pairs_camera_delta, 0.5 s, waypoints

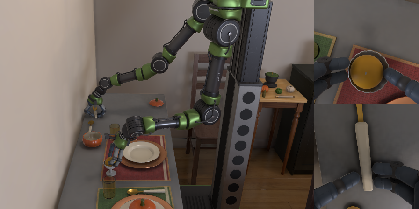R -379 77 2113, -4 90 44, 98 -6 21, 18, tips 0 -18 129, 12 17 130, -12 17 130. L -217 263 1574, -46 86 19, -28 -35 90, 48, tips 0 33 130, 12 -31 131, -12 -34 133. Base. Camera 1768, 4 -90 -44

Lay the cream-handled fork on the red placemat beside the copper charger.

R: position x=+0 y=+1 z=+1 rotation rx=-0.1 ry=-0.4 rz=+0.1 grip=-18 thumb thumb_x=+0 thumb_y=+4 thumb_z=-1 index index_x=+0 index_y=-4 index_z=-1 middle middle_x=+0 middle_y=-4 middle_z=-1 | L: position x=+3 y=-51 z=-24 rotation rx=-0.6 ry=+0.0 rz=+0.0 grip=+4 thumb thumb_x=+0 thumb_y=+2 thumb_z=+2 index index_x=+0 index_y=-3 index_z=+3 middle middle_x=+0 middle_y=-1 middle_z=+1 | base forward=+0 left=+0 turn_left=+0.0
